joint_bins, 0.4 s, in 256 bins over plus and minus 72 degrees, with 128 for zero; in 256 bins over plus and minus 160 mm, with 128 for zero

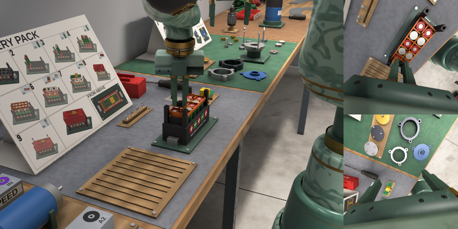R joints 99 43 -117 98 -111 79 -104, 464 -242 204, 0 0 -100, -71 -71 0, 110. L joints 66 50 -95 111 89 -87 31, 370 223 104, 0 0 -100, -87 -50 0, 12. Torso joints 457. Base. Camera -82 947 467, 50 -76 -42, -84 -55 0

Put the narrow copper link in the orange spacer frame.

128 128 128 128 128 128 128 255 125 127 128 125 124 131 126 20 128 128 128 128
